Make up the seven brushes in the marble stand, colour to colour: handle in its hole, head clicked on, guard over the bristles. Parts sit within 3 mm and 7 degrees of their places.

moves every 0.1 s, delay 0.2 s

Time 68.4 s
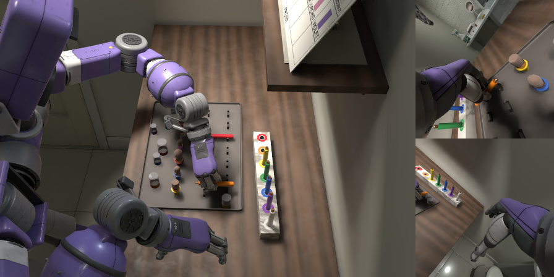C550 R488698344500600500599500513096t515488623i521606624m504606625r487607622e422679285 L499748423530595493494509599008t515466625i523442625m507443626r490459559e438703506

L508484515489488511500
L509487514489488510500r500499498e494497507
L510488512489489510500
L510490512489488510500
L509493511490488510500
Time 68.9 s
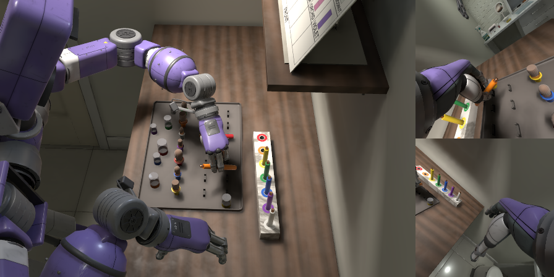C550 R488698344500600500599500513096t515488623i521606624m504606625r487607622e422679285 L503740429515597480472524593008t515466625i523442625m507443625r490458557e435702510

L509494511490488510500
L509494511489489510500
L510495511489489510500
L510496510489488510500
L510496509490488510500
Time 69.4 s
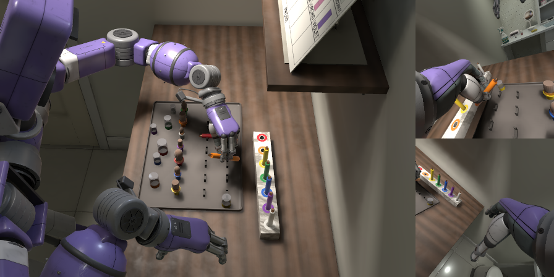C550 R488698344500600500599500513096t515488623i521606624m504606625r487607622e422679285 L507736435503593462448534579008t515466625i523442625m507443625r490458556e433704511

L510497510490488511500
L511497510489488510500
L511498509489488510500
L511499509489488510500
L511499509489488510500e498500501
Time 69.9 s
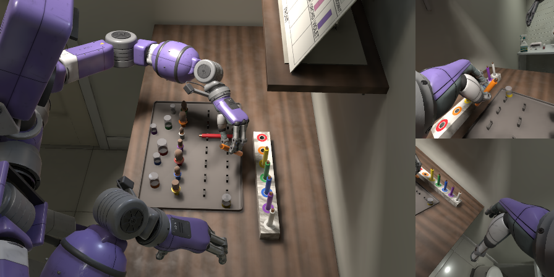C550 R488698344500600500599500513096t515488623i521606624m504606625r487607622e422679285 L512734439497583445426535557008t515466625i523442625m507443625r490458556e431706512

L511499509489488510500
L512499509490489510500
L513501510490488511500
L513501509489488510500
L514502510489488510500
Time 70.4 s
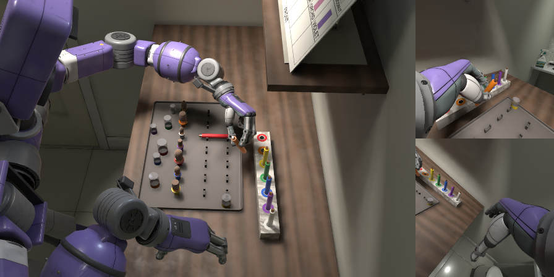C550 R488698344500600500599500513096t515488623i521606624m504606625r487607622e422679285 L519733444495570429410528533008t515466625i523442625m507443625r490458556e430707512

L516501510490488510500t500484495i499507498m499509496r500499500
L518501511490488510500
L520503512489488510500
L523505513489489510500
L523506512491490509500
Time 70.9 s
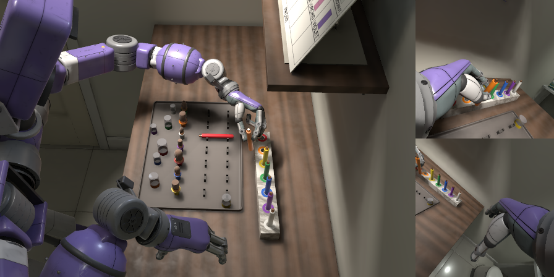C550 R488698344500600500599500513096t515488623i521606624m504606625r487607622e422679285 L527733449501554416401514508008t515466625i524442626m507443625r490457556e431709511

L521506510493491507500
L516505507495494505500t501483494i499507497
L508503503t501484495
L503501501
L500500500500499500500
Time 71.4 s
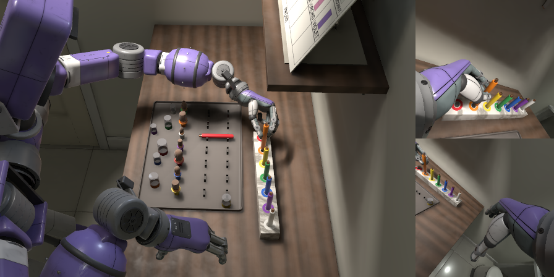C550 R488698344500600500599500513096t515488623i521606624m504606625r487607622e422679285 L538736454507542409400500492008t515466625i524442625m507443625r490457556e437711504

hold
hold
L500504500503500500500
L499509500505500500500
L499512500e501499500
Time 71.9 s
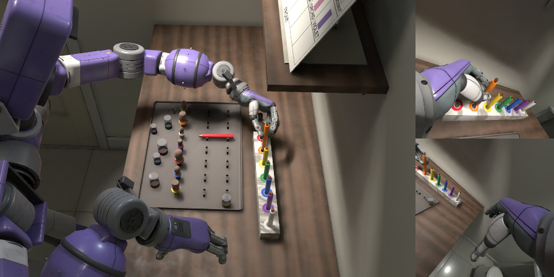C550 R488698345500600500599500513096t515488623i521606624m504606625r487607622e422679285 L538736454508542410400500491008t515466625i524442625m507443625r490457556e436711504

L499515500
L500516500
L500515499
L500512500
L500507500
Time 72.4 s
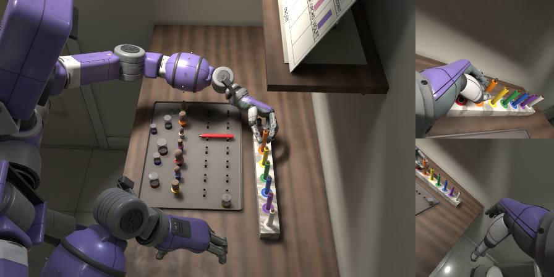C550 R488698345500600500599500513096t515488623i521606624m504606625r487607622e422679285 L538743454508545411400500491008t515466625i524443625m507443625r490457556e437712504

L500504500
hold
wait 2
Lt500492498i499503499m499505498
L500501500t499500500i500501500m500501500
L500501501t500501500i500499500m500499500
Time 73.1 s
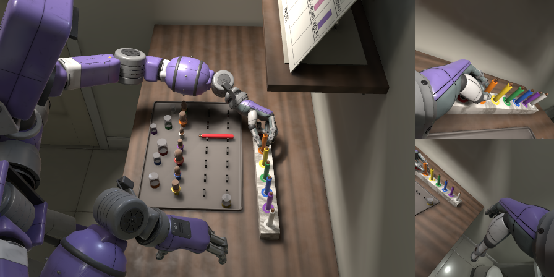C550 R488698344500600500599500513096t515488623i521606624m504606625r487607622e422679285 L538746454508545411400500491008t515466625i524443625m507443625r490457556e437714502

L500500501t500501500i500498500m500498500
Lt500501500i500497500m500497500
L500498502t500502500i500497500m500497500
L499493506502502498500t500507499i500492500m500492500r500502504
L497489510504504496500t500510499i500489500m500489500r500501505
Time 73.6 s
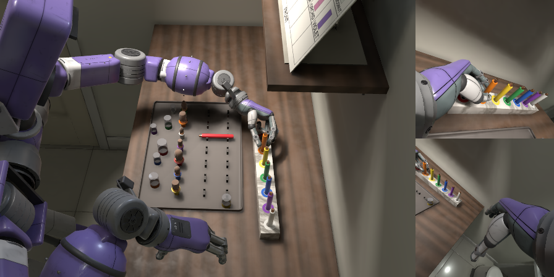C550 R488698344500600500599500513096t515488623i521606624m504606625r487607622e422679285 L538746454508545411400500491013t515468625i524440625m507440626r490457556e437714502

L494488514507508494500i500491500r500501505
L490489516509511492500t500505500r500501506
L489491515510512490500t500501500
L489494513510512490500r500501504
L489496510511512490500
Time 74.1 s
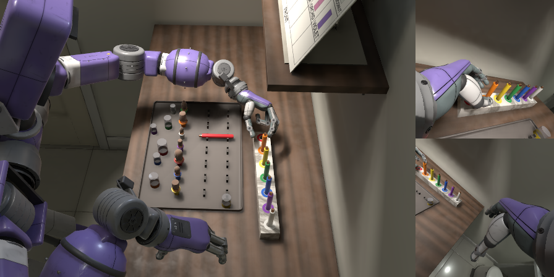C550 R488698344500600500599500513096t515488623i521606624m504606625r487607622e422679285 L535742460503553415400509502034t515478625i524429625m507429626r490459562e436712504

L489497508511513490500
L489498506511513490500
L490499505511512490500
L490499504511512490500
L489499503511513489500
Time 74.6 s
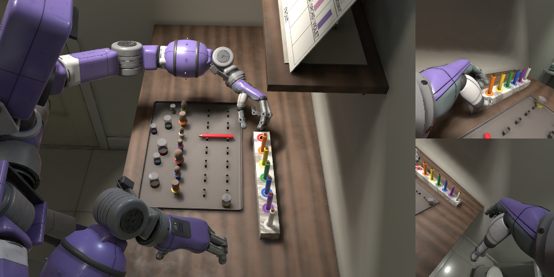C550 R488698344500600500599500513096t515488623i521606624m504606625r487607622e422679285 L529740465497569428407525528034t515478625i524429625m507429626r490460566e436710506

L490500501510513490500e498493504
L490501500510513490500
L490500500511512490500
L489500500511512490500
L489501500511512490500
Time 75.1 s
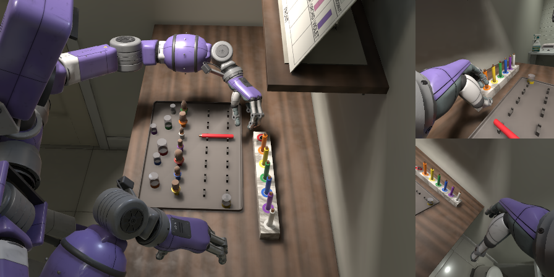C550 R488698344500600500599500513096t515488623i521606624m504606625r487607622e422679285 L523741467497584446425534556034t515478625i524429625m507429626r490460566e434707509

L489501499511512490500
L490500499510512490500
L489501499511513490500
L488501499511513490500
L488501500511513490500
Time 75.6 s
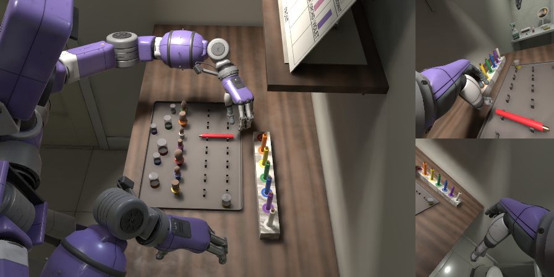C550 R488698344500600500599500513096t515488623i521606624m504606625r487607622e422679285 L518741468503592462444533576034t515478625i524429625m507429626r490460566e432706511

L488502500510512490500
L487502500510512490500
L486502500511513490500
L485503500511513490500
L484504501511512490500
